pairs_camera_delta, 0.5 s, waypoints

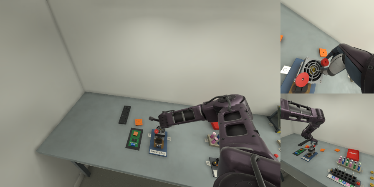R 158 202 750, -1 76 65, 50 -56 66, 19, tips 13 17 104, 13 61 105, 5 37 62, -9 34 55, -19 34 48. Base. Camera 758, 0 -75 -66

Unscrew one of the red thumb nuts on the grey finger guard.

position x=-1 y=+0 z=+1 rotation rx=+0.0 ry=+47.0 rz=+40.6 grip=-6 thumb thumb_x=+0 thumb_y=+4 thumb_z=+0 index index_x=+0 index_y=-4 index_z=+0 middle middle_x=+0 middle_y=+0 middle_z=+0 ring ring_x=+0 ring_y=+0 ring_z=+0 little little_x=+0 little_y=-1 little_z=+1 | base forward=+1 left=+1 turn_left=+0.0
